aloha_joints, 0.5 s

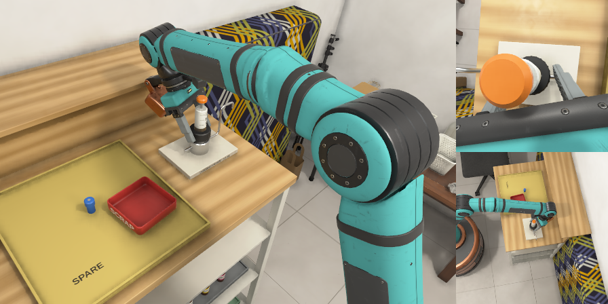R joints 23 22 83 -12 101 -24, 696 -320 877, -48 -2 -88, -3 100 -1, 65. Camera 311 295 1438, 33 -68 -65, -86 -50 10
[0.402, 0.376, 1.456, -0.212, 1.757, -0.423, 0.60]

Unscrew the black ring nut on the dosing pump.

[0.442, 0.397, 1.426, -0.086, 1.813, -0.167, 0.20]
